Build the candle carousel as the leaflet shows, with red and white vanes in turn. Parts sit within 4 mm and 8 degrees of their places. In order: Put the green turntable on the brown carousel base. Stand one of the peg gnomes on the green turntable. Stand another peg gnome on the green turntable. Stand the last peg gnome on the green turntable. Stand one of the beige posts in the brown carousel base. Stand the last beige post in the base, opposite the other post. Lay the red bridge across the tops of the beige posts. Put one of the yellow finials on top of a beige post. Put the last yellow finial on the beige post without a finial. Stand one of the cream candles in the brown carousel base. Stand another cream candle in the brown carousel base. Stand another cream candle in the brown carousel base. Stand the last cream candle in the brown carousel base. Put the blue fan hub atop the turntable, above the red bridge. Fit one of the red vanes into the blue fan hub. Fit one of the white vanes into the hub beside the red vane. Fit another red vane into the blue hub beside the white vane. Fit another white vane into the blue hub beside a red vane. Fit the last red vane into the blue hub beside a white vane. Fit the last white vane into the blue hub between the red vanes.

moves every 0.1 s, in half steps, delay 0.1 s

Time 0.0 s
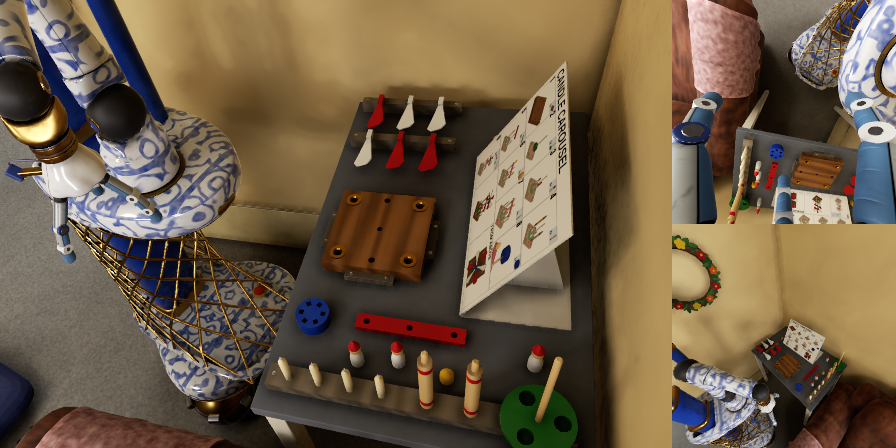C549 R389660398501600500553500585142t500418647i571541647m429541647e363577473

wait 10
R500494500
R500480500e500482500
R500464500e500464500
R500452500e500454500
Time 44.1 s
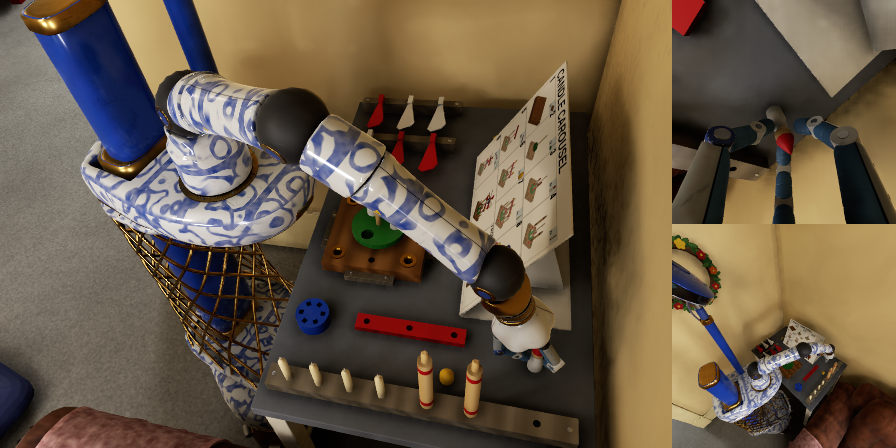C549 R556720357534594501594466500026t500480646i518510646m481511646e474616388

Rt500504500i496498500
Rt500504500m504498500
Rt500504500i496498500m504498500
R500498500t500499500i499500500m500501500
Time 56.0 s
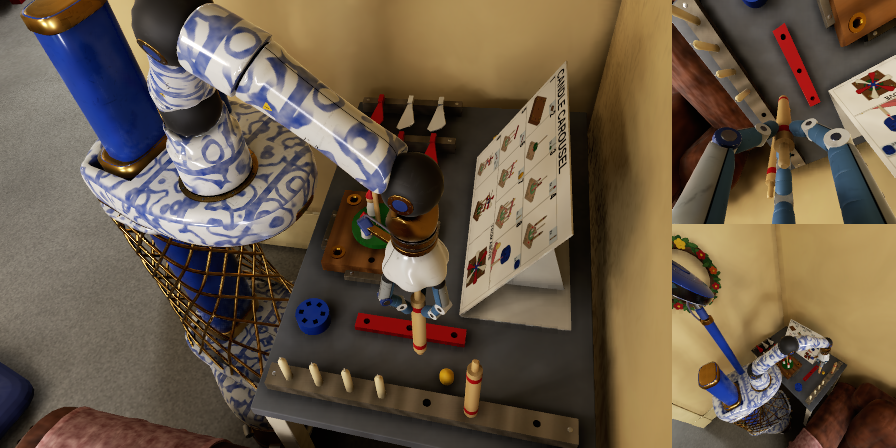C549 R510683365500600499596500526015t500485646i513508646m486508646e447580398

R515478612502502500500
R516478614
R516478616
R514480614
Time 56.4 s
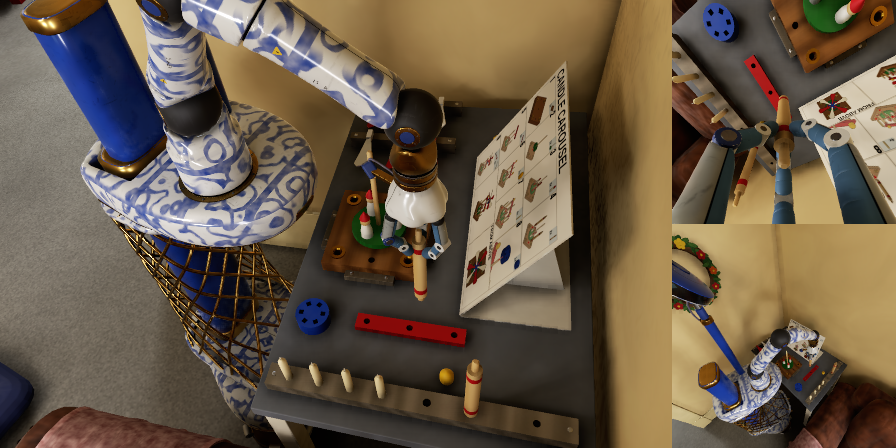C549 R512679389500600499597500525015t500485646i513508646m486508646e446573409

R512482613
R508486613
R504488615
R496494614
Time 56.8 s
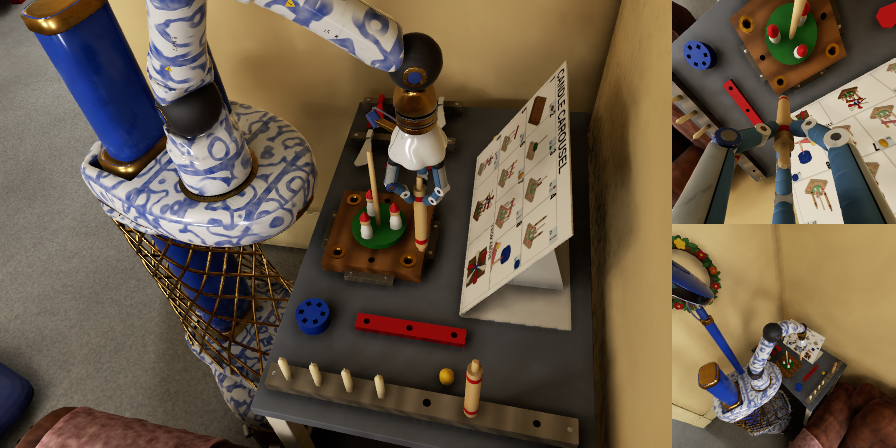C549 R515675413500600500597500525015t500485646i513508646m486508646e447568420

R486500613
R473508608
R461518603
R448530592
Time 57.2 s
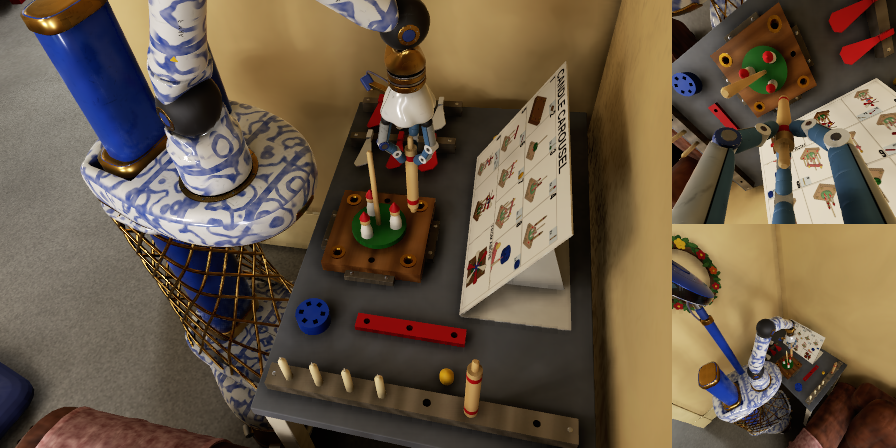C549 R512675437500600500597500525015t500485646i513508646m486508646e446565430

R443540577
R455542552
R474538526
R487524509502500500500
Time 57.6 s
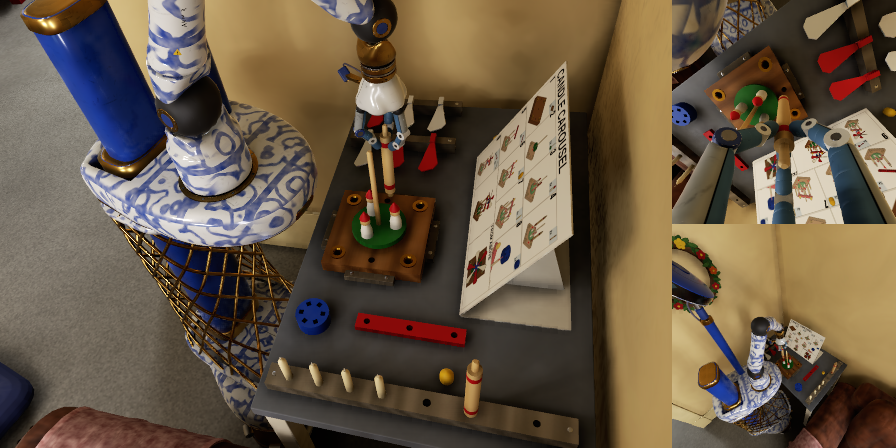C549 R502683453500600500597500525015t500485646i513508646m486508646e446564435

hold
hold
hold
hold
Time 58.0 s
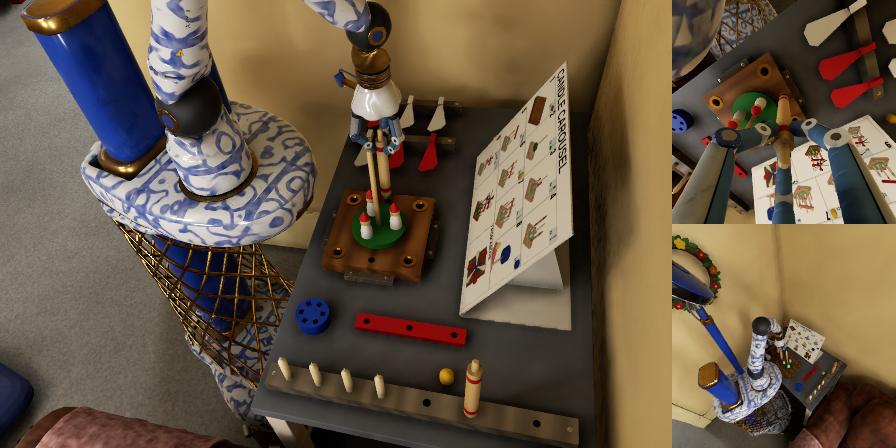C549 R500686454500600500597500525015t500485646i513508646m486508646e447565435

hold
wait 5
R500502502
R500506502
R500510502
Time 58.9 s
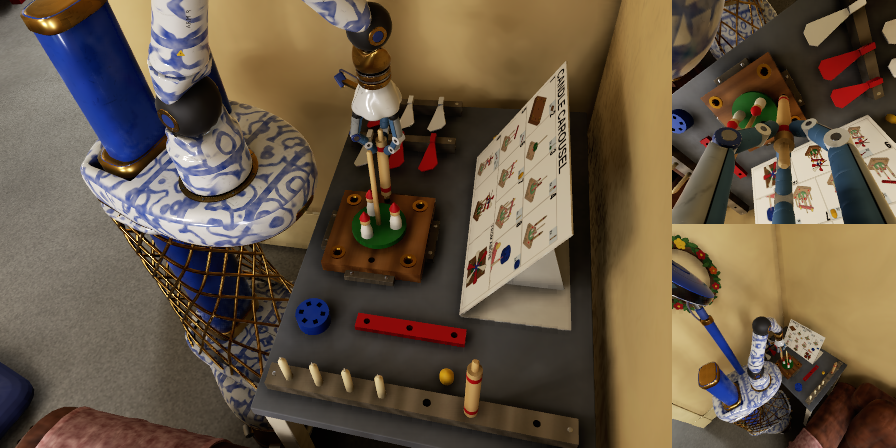C549 R500687454500600500597500525015t500485646i513508646m486508646e447565435

R500512502
R500512500
R500510500
R500510500
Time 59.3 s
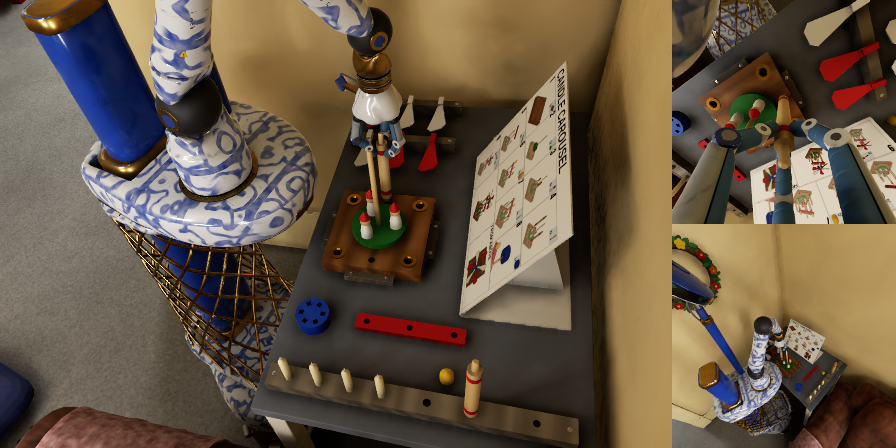C549 R500689454500600500597500525015t500485646i513508646m486508646e449566434

R500512500
R500512500i479489487m521490488
R500510500
R500510500
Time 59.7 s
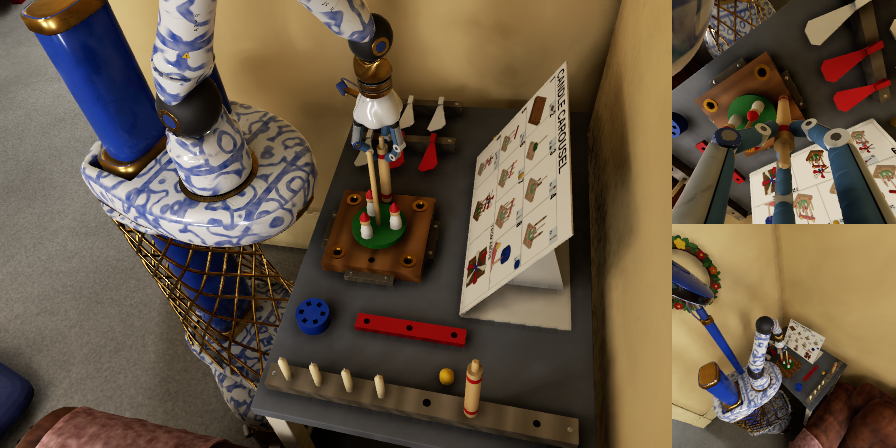C549 R500692455500600500597500525015t500485646i513508646m486508646e452567434

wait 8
Rt500509496i487493493m513494494
Rt500502499i498499499m502499499
Rt500499500i501500500m499500500
Rt500499500i501501500m499501500
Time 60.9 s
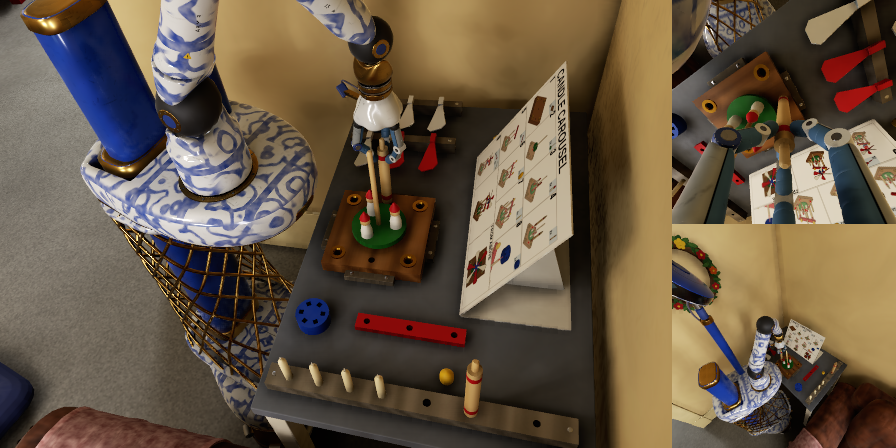C549 R500692455500600500597500525018t500484646i514509647m484509647e453567434

Rt500498500i501501500m499501500
Rt500498500i502501500m498501500
Rt500492500i507504500m494504500
R500496500t500487500i511506500m489506500
R500474500t500486500i513507500m489507500
R500450500i509505500
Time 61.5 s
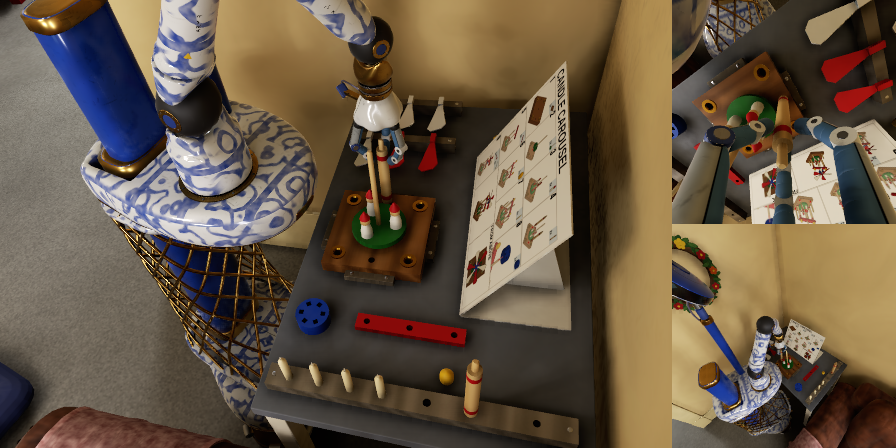C549 R500692455500600501597500525032t500476646i520512647m479512647e453567434

R500434500
R502430496
R508424483
R515420465500504500500
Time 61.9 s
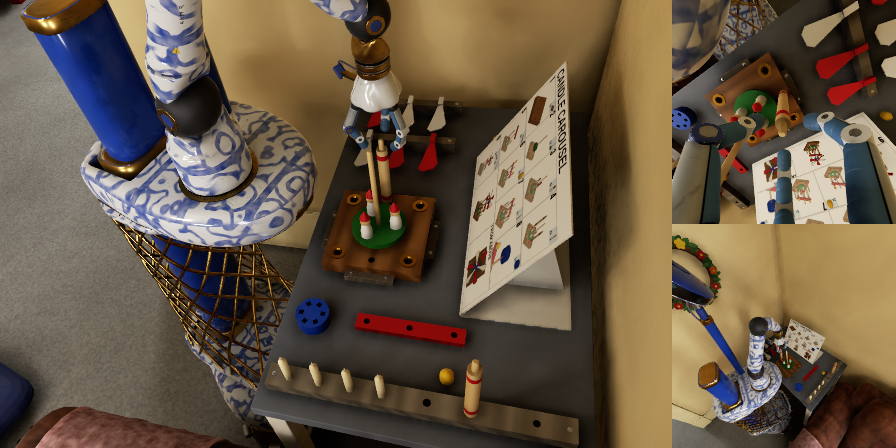C549 R501680454501600500597499525051t500467646i529517647m471517647e442563438

R525430438500506500500
R533448417500506502500
R537470401500506502500
R535484393500508500500
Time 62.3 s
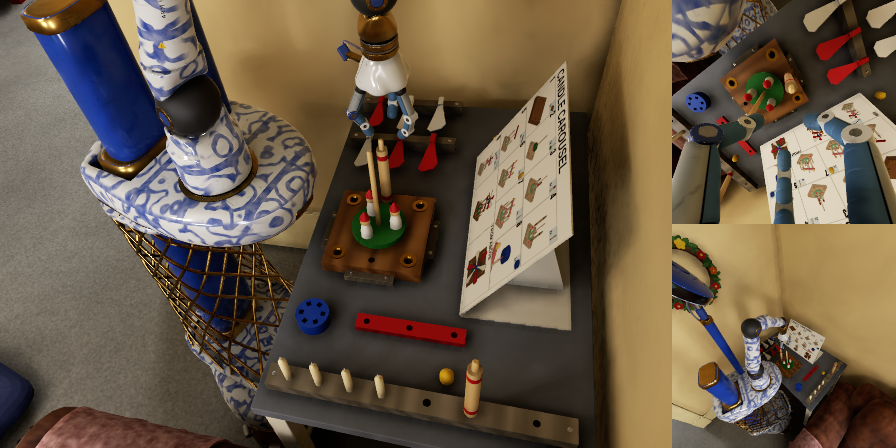C549 R505666443501600501597499522051t500466646i529517647m471517647e435561440

R530496388500508500500
R526504388498508500500
R524510388498508500500
R522512387498508500500
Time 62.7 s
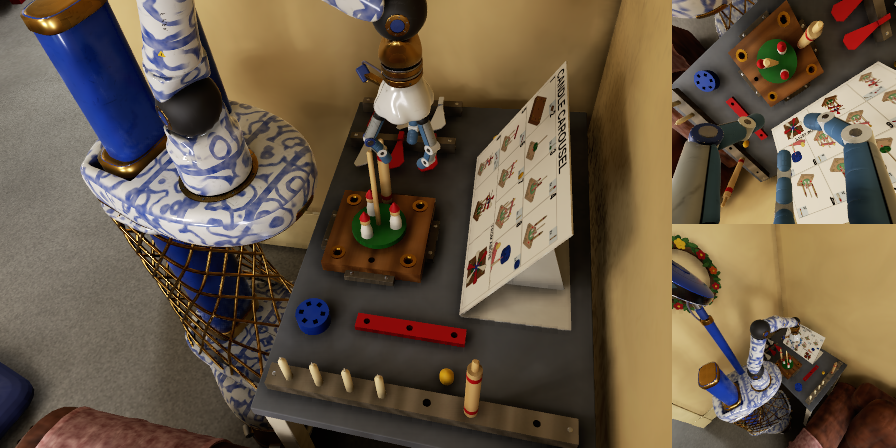C549 R512664420500600501599500517051t500466646i529517647m471517647e441564430

R519514389498508500500
R519514389498508500500
R520516387498506500500
R517516389498506500500
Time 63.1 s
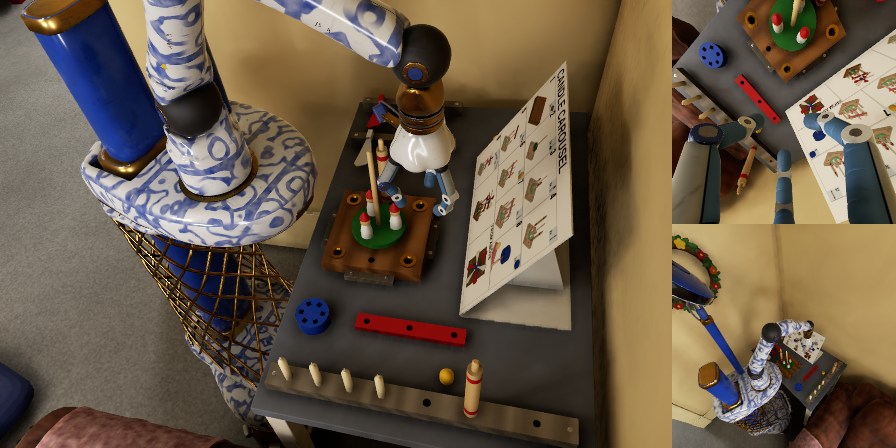C549 R516666397500600501599500511051t500466646i529517647m471517647e446569418

R518516387498508498500e521540438
R519516389498508498500e521544438
R522514387498508498500e527550440
R521514389498508500500e531556444
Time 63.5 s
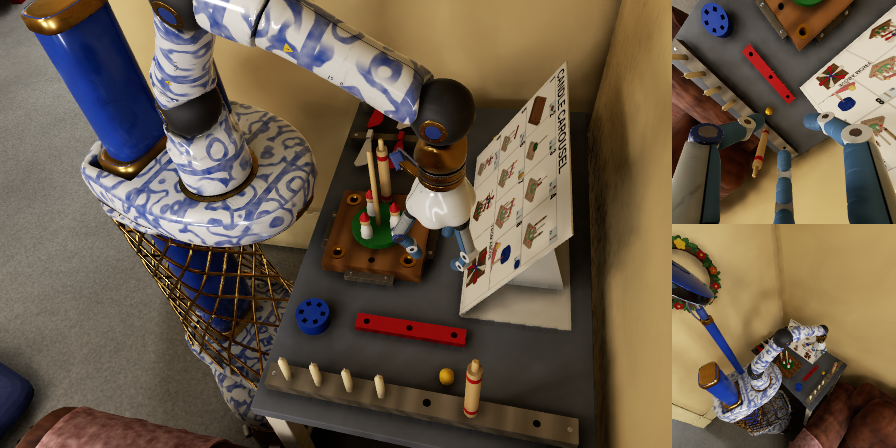C549 R520670373500600501600500507051t500466646i529517647m471517647e451577405

R523516392498506500500e533564447
R523518394498506500500e534572449
R523518400
R519520417496504498500
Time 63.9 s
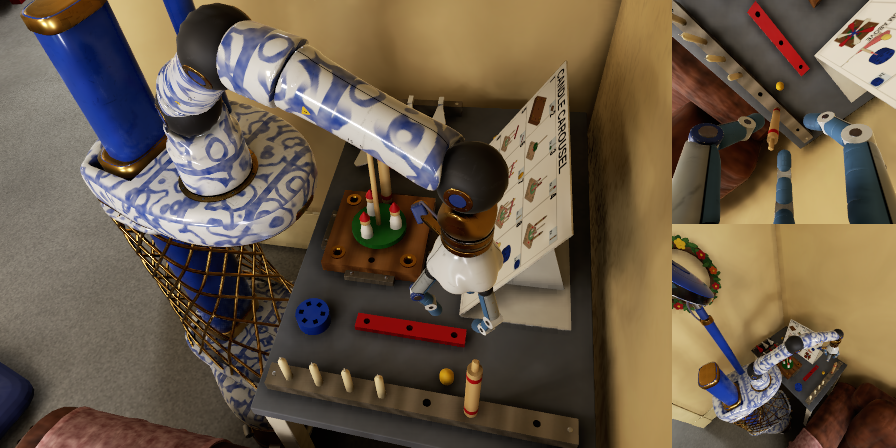C549 R524673350500600501600500502051t500466646i529517647m471517647e458591392

R513526447
R506530476498500500500
R503520494
hold
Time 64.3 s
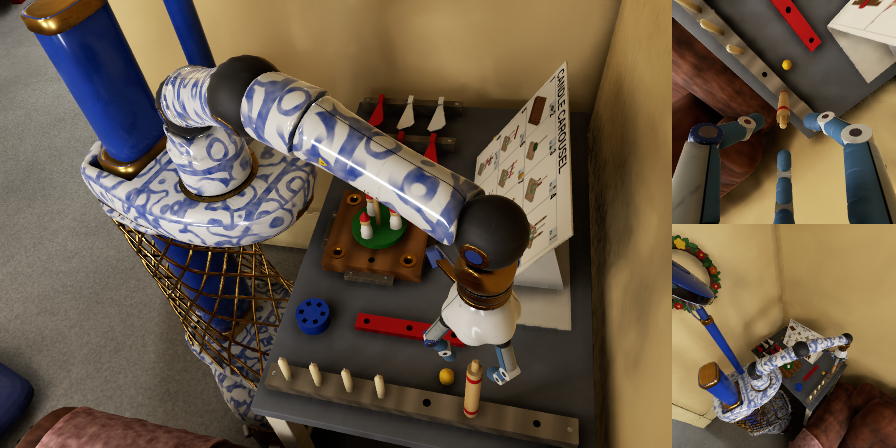C549 R527678337500600501600500500051t500466646i529517647m471517647e463603387

hold
hold
hold
R500528500t500502500i497498500m503498500
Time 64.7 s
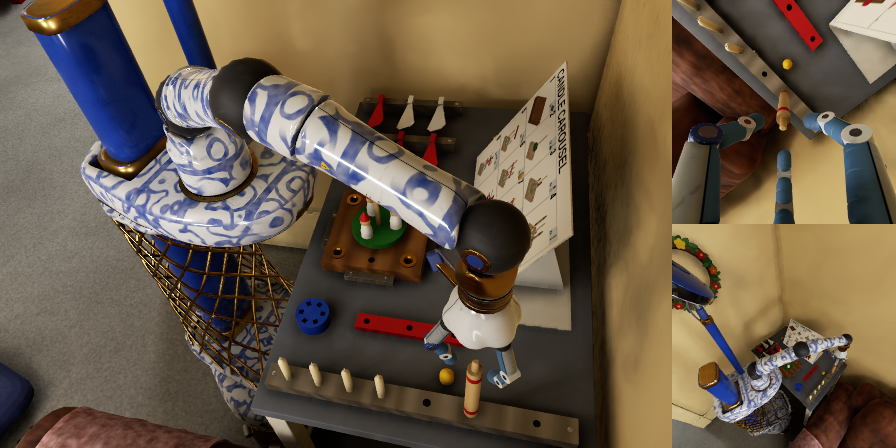C549 R527679337500600500600500500051t500466646i529517647m471517647e464603387

R500556498t500505500i495497500m505497500
R500566498
R500556500t500505500i495497500m505497500
R500534502t500505500i495497500m505497500
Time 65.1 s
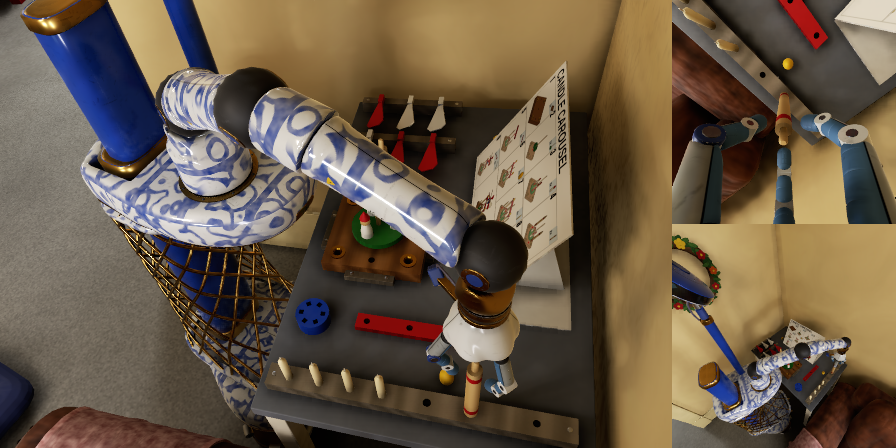C549 R527688337500600500600500500043t500470646i525515647m475515647e464606385

Ri495497500m505497500
Rt500505500i495497500m505497500
Rt500505500i495497499m505497499
Ri495497499m505497499
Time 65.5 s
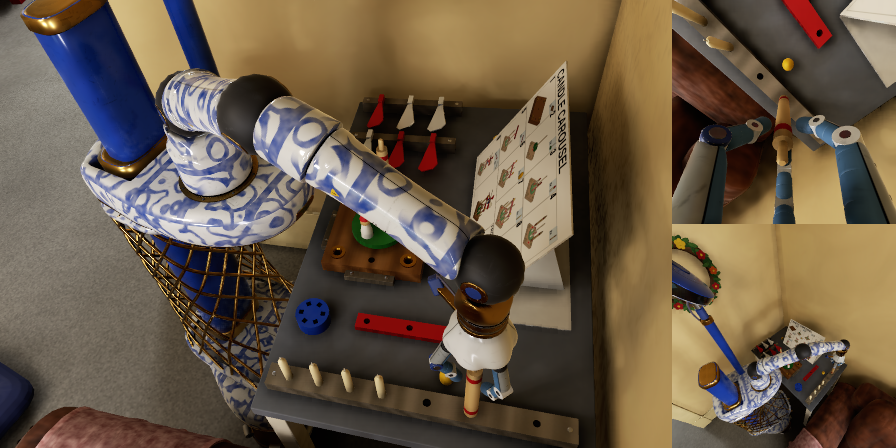C549 R527693337500600500600500500031t500476646i520512647m480512647e465608385

Rt500505500i495497500m505497500
Rt500505500
Ri496498500m504498500
Rt500501500i499499500m501499500
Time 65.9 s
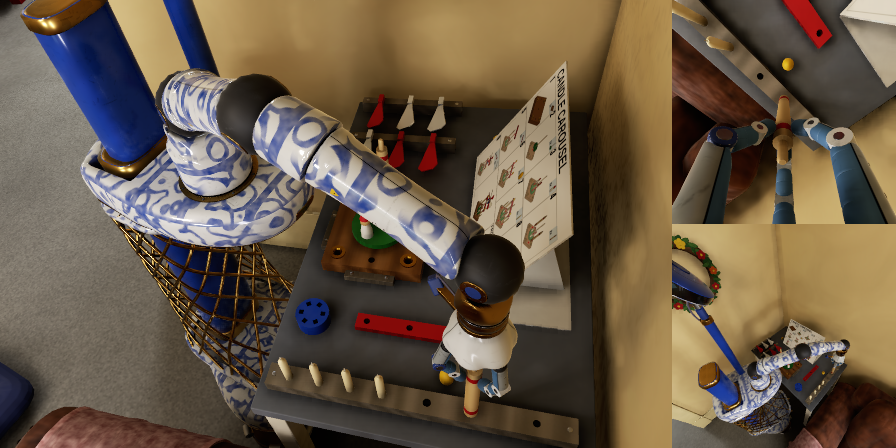C549 R527693337500600500600500500020t500481647i515509647m485509647e465607385

R500498500t500506497i492495495m508495495
R500492500t500512494i484491491m515490491
R500482500t500516492i480488487m520488487
R500470500
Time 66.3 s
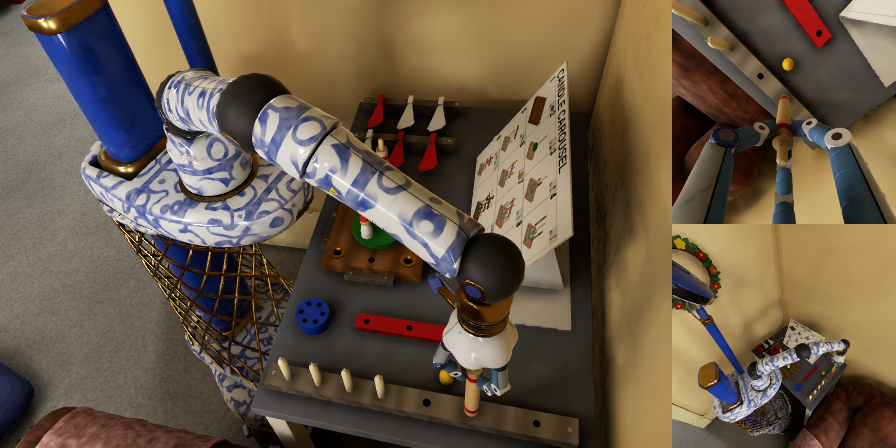C549 R527691337500600500600500500016t500483646i513508646m486508646e465607385

R500466500
R500476500
R500490500
hold
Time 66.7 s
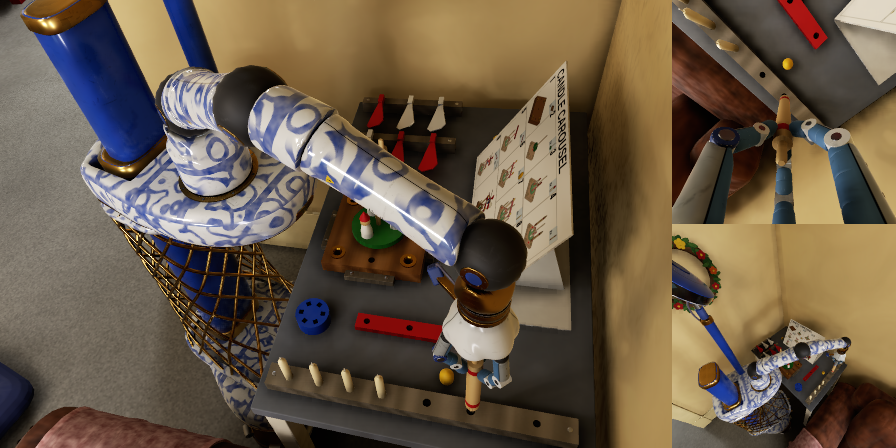C549 R527686337500600500600500500015t500483646i513507646m487508646e464605386

hold
R488492525
R476484550
R462480575
R456484589500502500500
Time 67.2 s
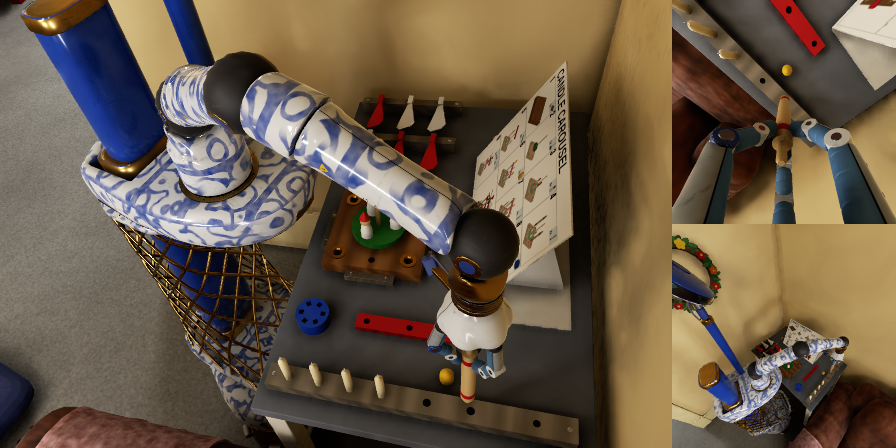C549 R525685342500600500600500500015t500483646i513507646m487508646e461599388

R452490594500506500500
R452494596502506502500
R452498598502508502500e464444549
R454500596502508502500e466450549
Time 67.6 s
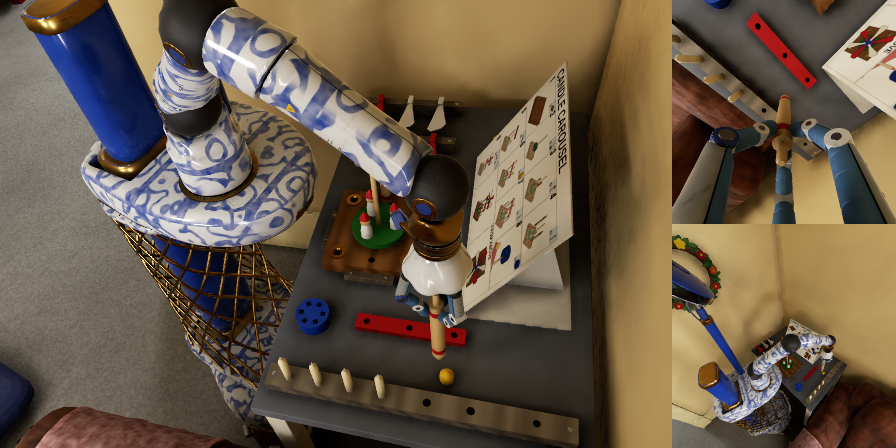C549 R515683361500600499600500497015t500483646i513507646m487508646e453582398

R452500598502508502500e469454554
R453500598502506504500e473456556
R455498599502506504500
R457498601502508502500
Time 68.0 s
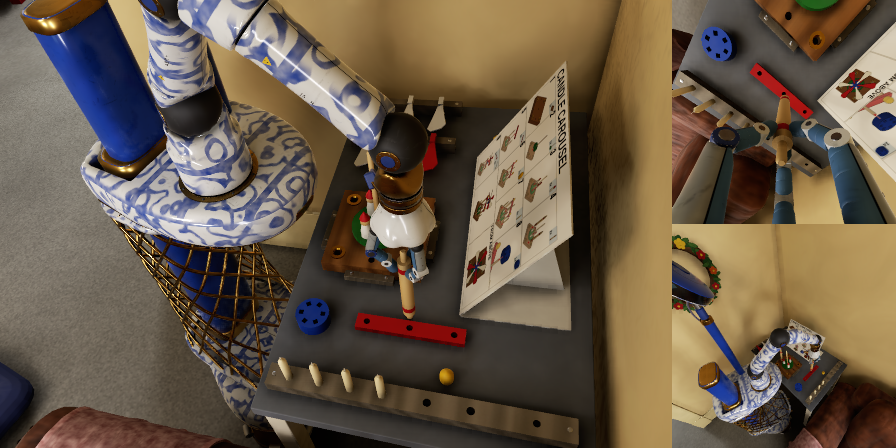C549 R505683382499600499600501492015t500483646i513507646m487508646e446572410

R457496601502508502500
R457498599
R462502593502502502500
R467506581
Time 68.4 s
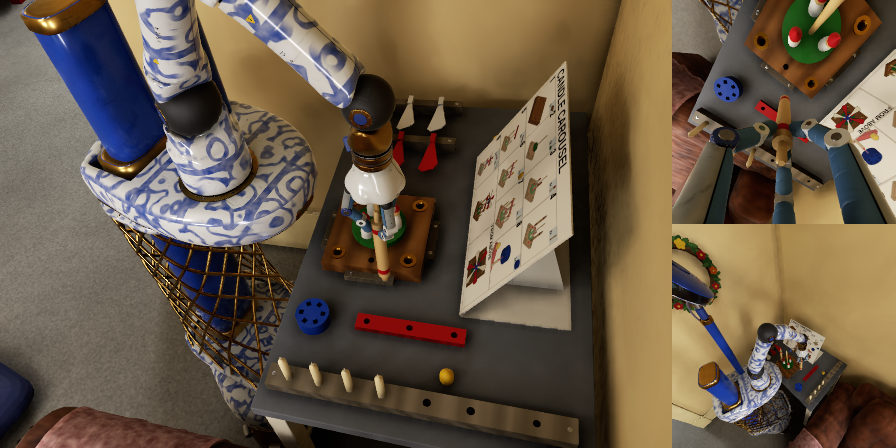C549 R496683403498600499599502487015t500483646i513507646m487508646e441565423

R477512558
R489518529
R497514512t500515492i482489489
hold
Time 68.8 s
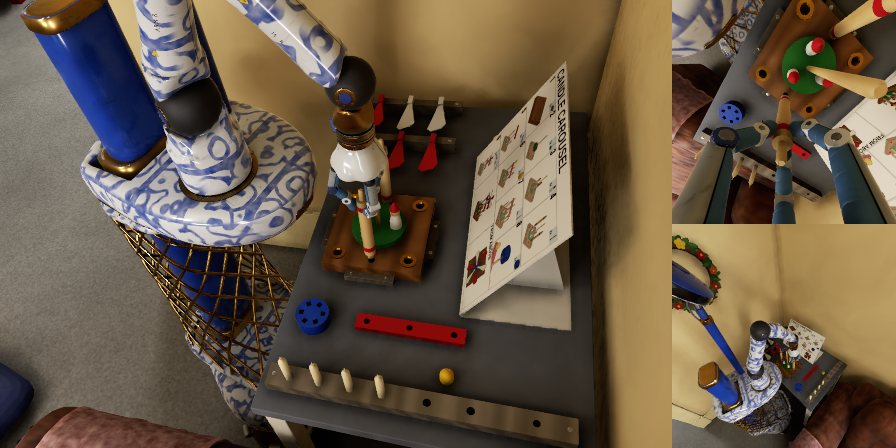C549 R491685415497600499599502487015t500483646i513507646m487508646e439563430

hold
hold
hold
hold
hold
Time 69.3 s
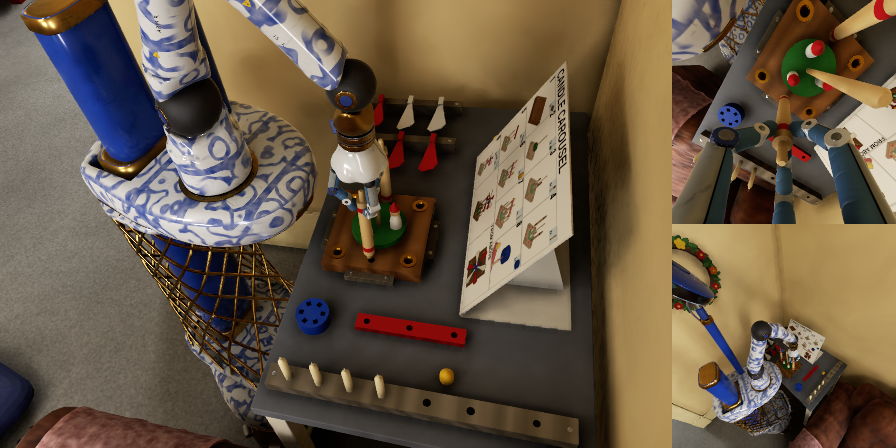C549 R491686416497600500599503487015t500483646i513508646m487508646e439563429

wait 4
R500502498
R504506498
R506508499
R504510498
R500512500
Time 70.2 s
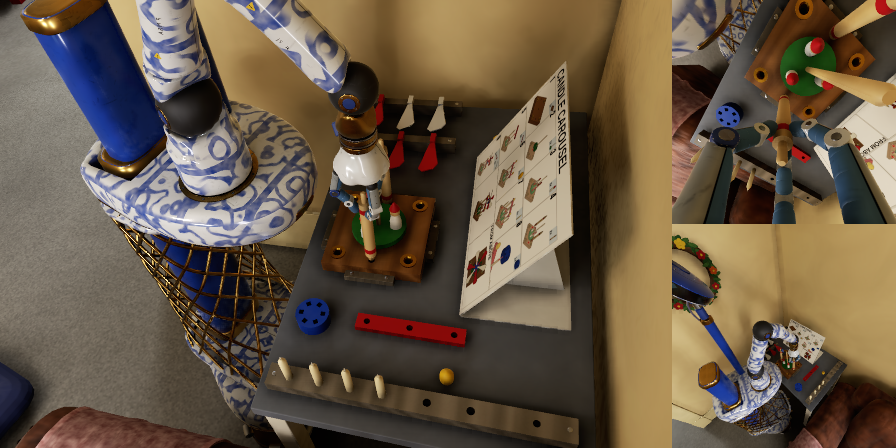C549 R491687415497600500599503487015t500483646i513508646m487508646e440564428

R498512502
R500510500
R500510500
R500510500
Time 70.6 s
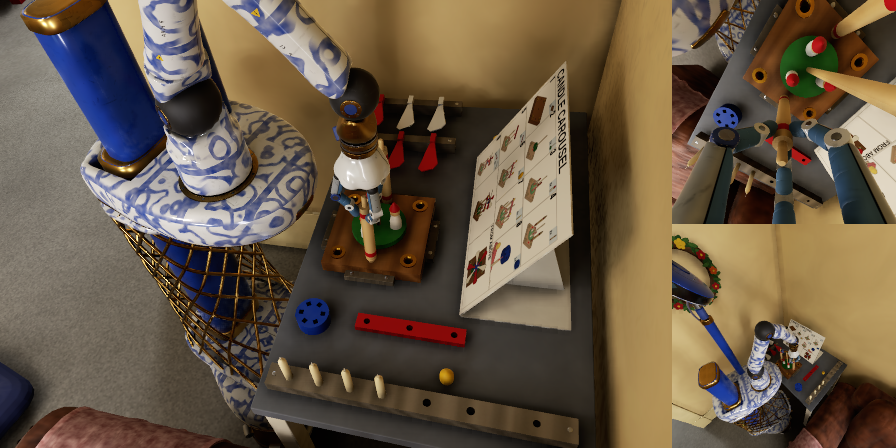C549 R491690415497600500599503487015t500483646i513508646m487508646e442565426

R500512500
R500512500
hold
R500500500
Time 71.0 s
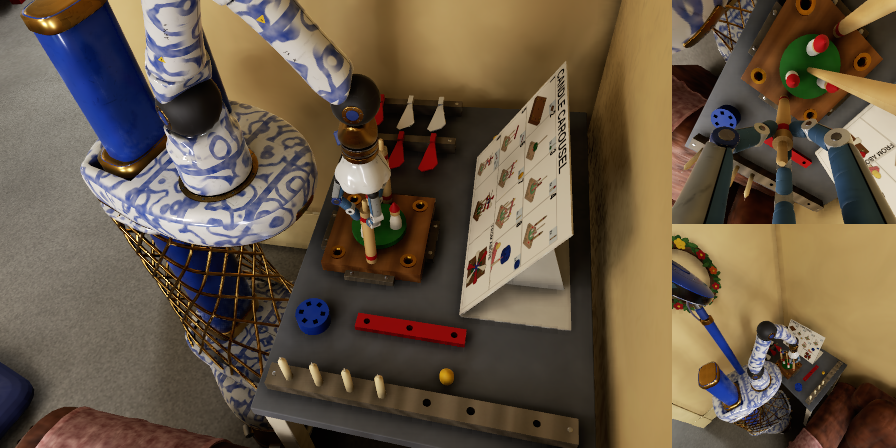C549 R491692415497600500599503487015t500483646i513508646m487508646e444566425

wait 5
Ri483490489m517489489
Rt500510495i487492492m514491492
Rt500492504i505503503m496501503
Rt500466507i529517507m471516507
Rt500445504i552531503m447531503
Rt500449499i550529499m454527500
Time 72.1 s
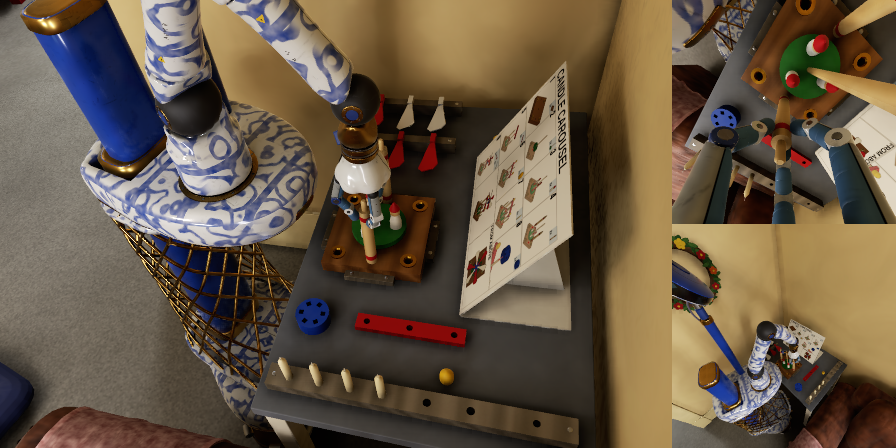C549 R491692415497600500599503487030t500474650i519511649m481510649e444566425

Rt500469495i535520494m468519495
Rt500484495m484509494
Rt500491496
Rt500494498
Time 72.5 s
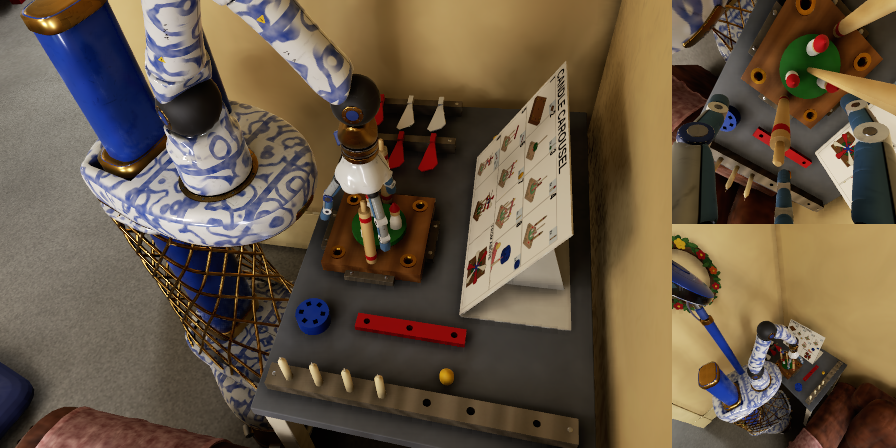C549 R491692415497600500599503487140t500422649i569540648m433538649e444566425

hold
hold
Rt500502500
Rt500502500
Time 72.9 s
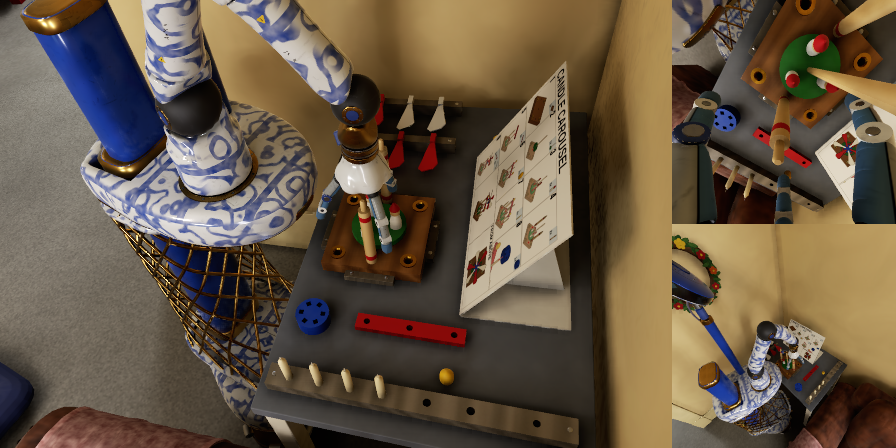C549 R491692415497600500599503487142t500416646i571541647m429541647e444566425

hold
hold
R500478500t500505500i496498499m504498500
R500460498500498500500t500511500i491495499m509495500
R507472487500492500500t500512500i491495499m510494500
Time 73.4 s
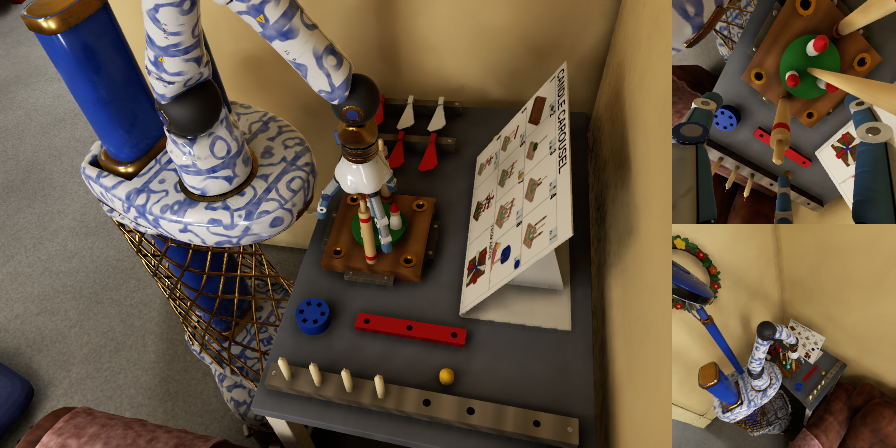C549 R491691415497600500599503487142t500419647i570540647m430540647e443565426

R514500471500482500500t500510500i491494500m510495500
R523524460500464500500t500507500i490494500m509495500
R528536456500450498500t500505500i490494500m510495500
R532544453500440498500t500505500i490494500m509495500
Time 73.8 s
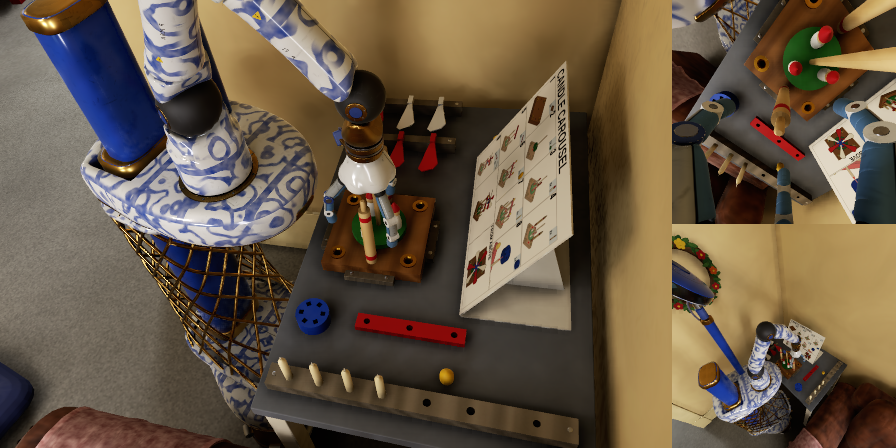C549 R494689410497600500600503501117t500433647i558533647m442533647e443566423

R534548453500436498500t500506500i490494500m509495500
R528550450500434498500t500507500i490494500m509494500
R522552450500434498500t500508500i490494500m510494500
R517552447500436498500t500508499i490494496m510494498
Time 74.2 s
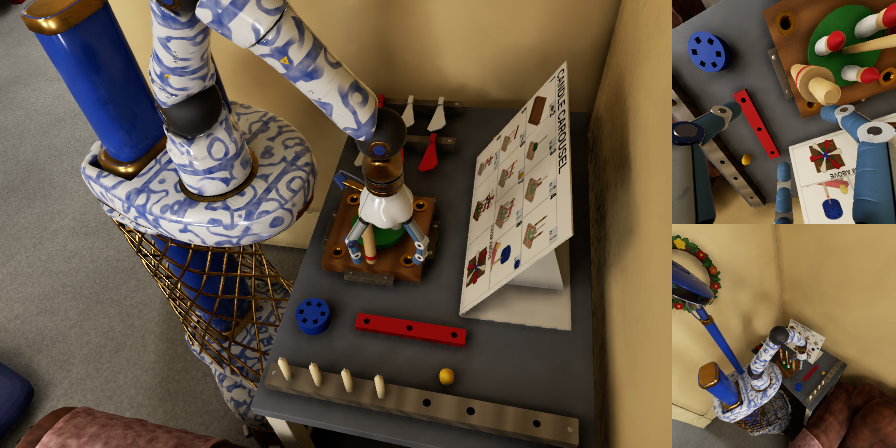C549 R501699400498600500589502545095t500440647i546526647m453527647e450574410

R515552447500436498500t500508500i490494492m510494494
R513554447500434498500t500508500i491495491m510494490
R513554447500434498500t500509499i495498494m505497494
R510552451500442498500t500512493i497498495m504498494
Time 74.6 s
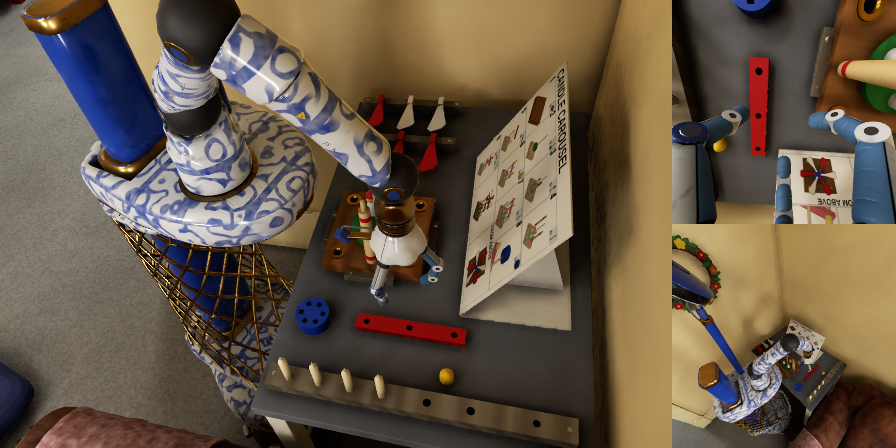C549 R504710389499600500559500581069t500450647i533519640m466519642e453585396

R507550460500452498500t500512490i498499497m502499496
R506546474498470500500t500507494m502499497
R503540486498488500500t500504495
R501526494t500502498m501500500
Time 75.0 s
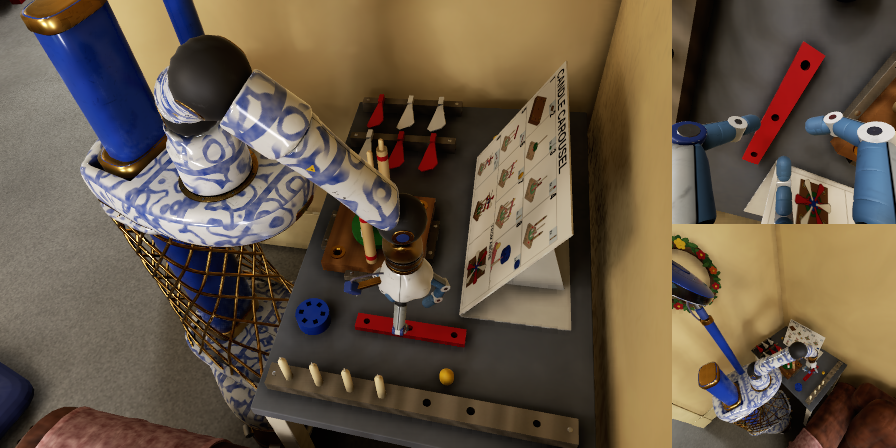C549 R506721381500600501527499596054t500464638i529517635m470517635e455595387

Rt500502501i495497498m505497498
Rt500498502i501500500m500500499
Rt500501498i501500500
Rt500501497m498501501
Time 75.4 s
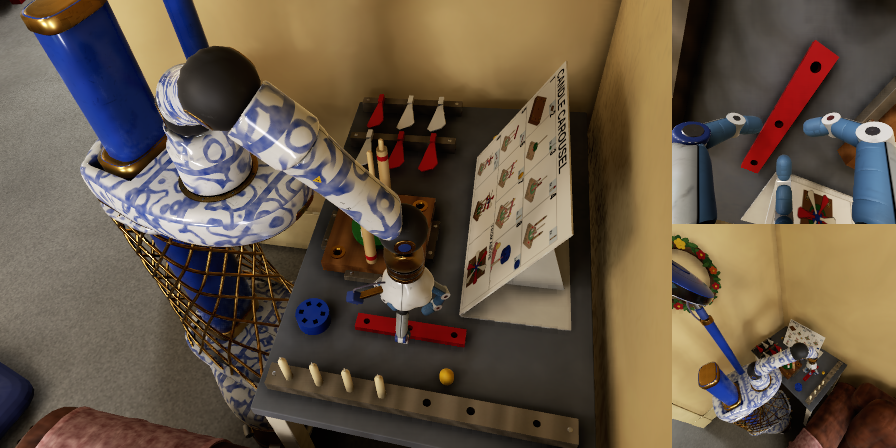C549 R506724380500600500526500596049t500465638i527515634m473516634e456597386

Ri501501500
hold
hold
R502518500
R502536500
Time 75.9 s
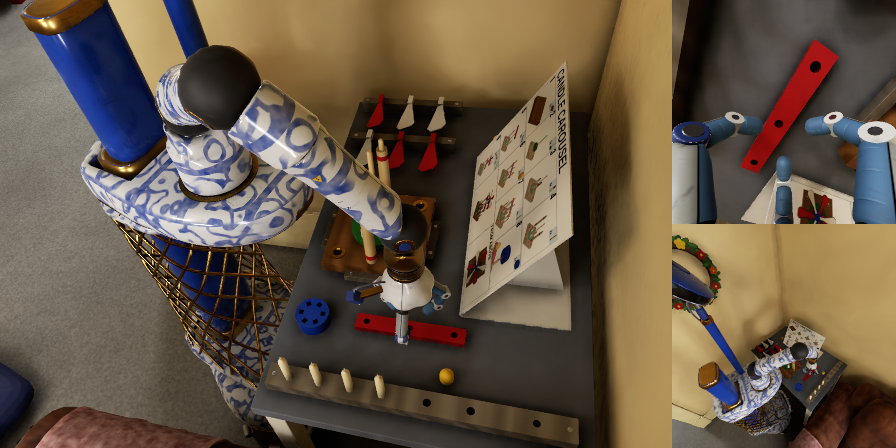C549 R506724380500600500526500596051t500466635i529517635m471517635e456597386

R500542500e513530487
R498534500e509526489
R498520500e506514495
Re504504498
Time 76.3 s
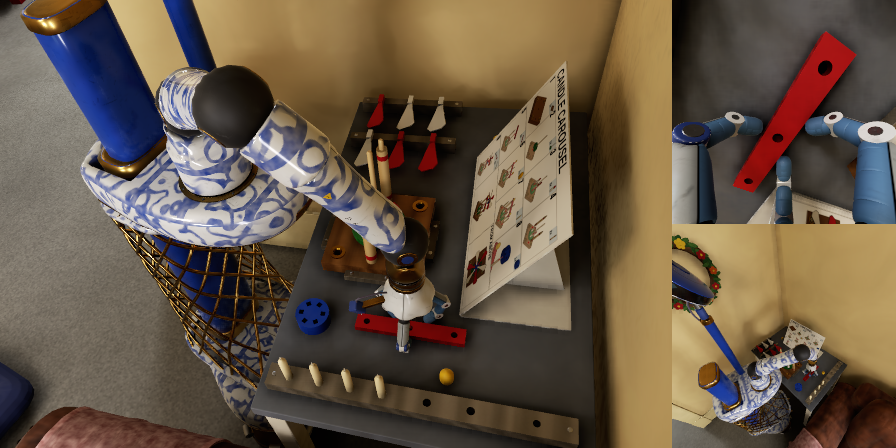C549 R506732380500600500526500596051t500466635i529517635m471517635e459603384

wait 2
Rt500502498i497499498m502499498
Rt500505498i496498498m504498498
R500502500i496497498
Rt500503499i497498499m503498499
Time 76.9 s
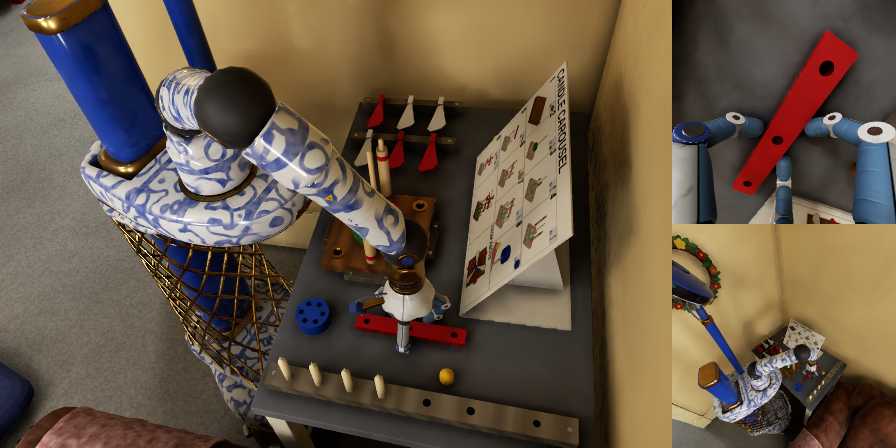C549 R506733380500600500526500596048t500468634i527516633m472516634e459603383

Rt500499500i495497500m505497500
R500500500t500496501i499500500
Ri501500500m505497500
R500502500t500499500i499499500m501499499
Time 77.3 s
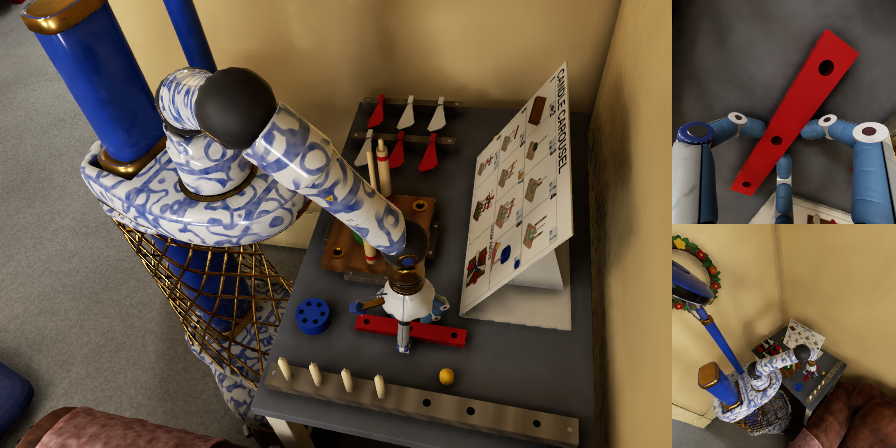C549 R506733380500600500527500596041t500469633i523514633m477514633e460604383

Rt500503498i495497498m503498498
R500504500t500505497i493496497m504498497
hold
R500502500i497498499
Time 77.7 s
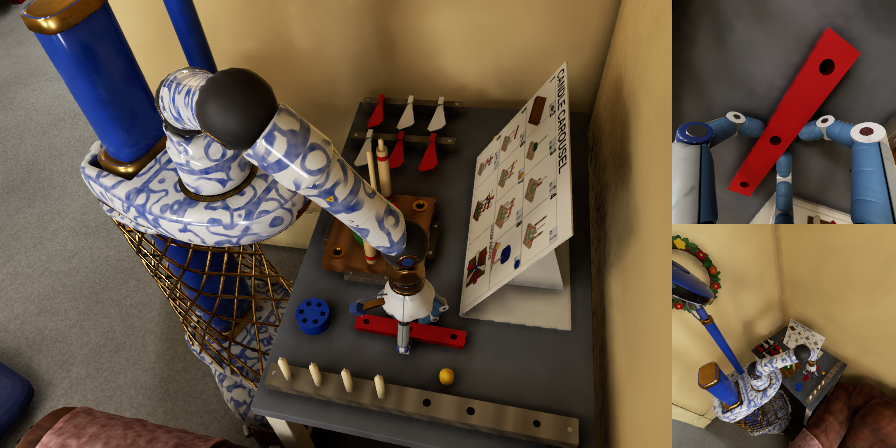C549 R506734380500600500527500596036t500469633i521512632m480512632e460604383

R500502500t500503499m502498499
R500502500i499498500
Rm501497500
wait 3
R500494500
R500486500
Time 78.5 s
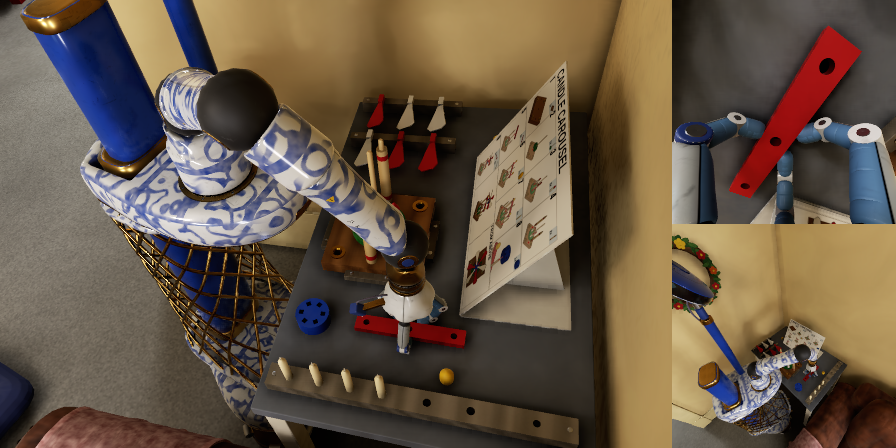C549 R506734380500600500527500596034t500469632i519512631m482512631e460604383

R500476500
R500472500
R500480500i500497499m500496498
hold
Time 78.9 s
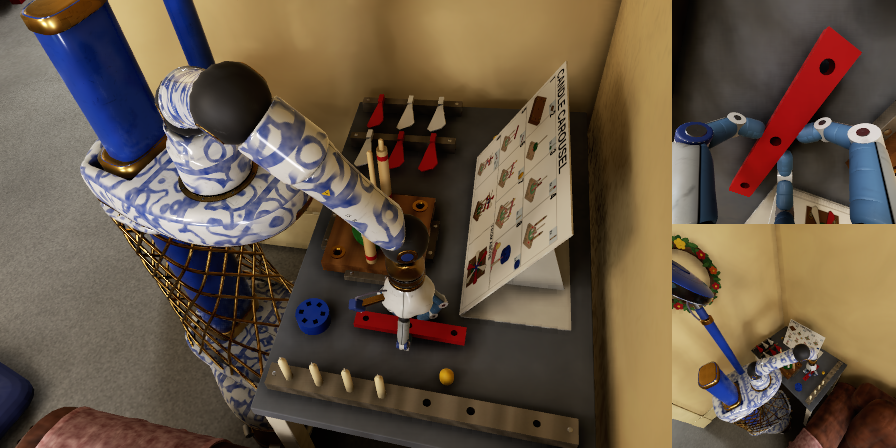C549 R506730380500600500526500596034t500469632i519512631m482512632e458601384

R500498500
hold
R502494502
R513478513500506500500
